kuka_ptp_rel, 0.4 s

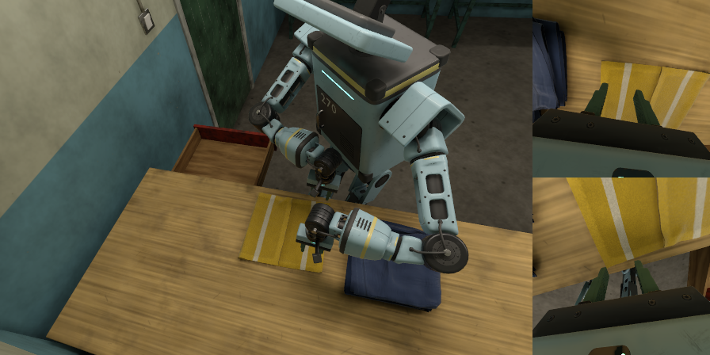R joints 70 -10 -98 100 62 -97 66, 213 117 901, 5 -6 -100, 71 -70 8, 46. L joints 51 62 -61 121 62 -85 100, 362 296 914, 10 -2 -100, 71 -70 8, 46. Torso joints 519. Base. Camera 594 634 1893, -19 -56 -80, -89 44 -10

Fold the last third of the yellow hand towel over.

R: PTP_REL {A1 -0.76, A2 -1.82, A3 -0.23, A4 -0.35, A5 -0.28, A6 -0.37, A7 1.39}
L: PTP_REL {A1 -1.06, A2 2.91, A3 0.33, A4 2.67, A5 0.34, A6 0.65, A7 -0.04}
